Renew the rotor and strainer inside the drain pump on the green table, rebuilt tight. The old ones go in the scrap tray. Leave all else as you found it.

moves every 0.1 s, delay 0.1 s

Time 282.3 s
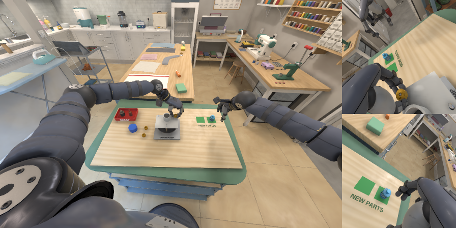C546 R574622363500600500512500599059t514509624i524584626m506583625r490540566l479539559e611566269 L507629370499600500401500513015t516468624i524437625m506438624r490458556l478458551e424567330 E522546

R500500500 L499500500500554500500t500481493r500499500e552506512
L500500500500556500500t500483494i499510497
L500500500500551500500m500508497
L500500499501542500500i499509497
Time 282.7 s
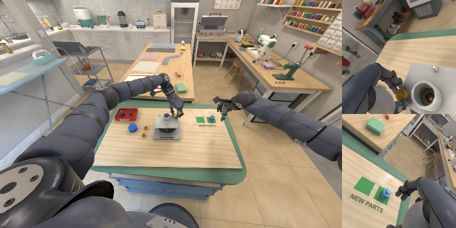C546 R574622364500600500512500599059t514509624i524584626m506583625r490540566l479539559e611566269 L507629370501600499440501580015t516468624i524437625m505438625r490457556l478458551e448569334 E522546

L500499499501528501500t500483494
R500499499 L500499499500513501500m500507497
hold
L500499499501501501500
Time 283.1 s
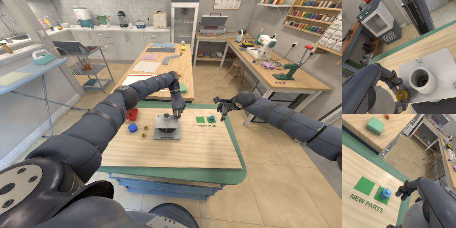C546 R574622363500600500512500599059t514509624i524584626m506583625r490540566l479539559e611566269 L507629370501600499470501595015t515468624i524438625m505438625r490457556l478458551e458569334 E522546

hold
hold
L500499499500496500500t500491498i499504499m500504499
L500499499500490500500t500499500i500500501m500500501e485497500
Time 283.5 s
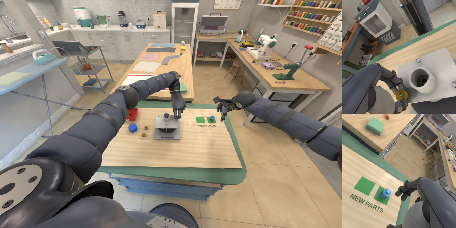C546 R574622363500600500512500599059t514509624i524584626m506583625r490540566l479539559e611566269 L507629370500600500470500595015t515468624i524438625m505438625r490457556l478458551e457569334 E522546

L500498499501474500500t500501500i500498500m500498500
L500496500501457501500t500502500i500497500m500497500
L499496500500449500500t501503499i500496499m500496499e438499494
L499496500500447499500e440494491
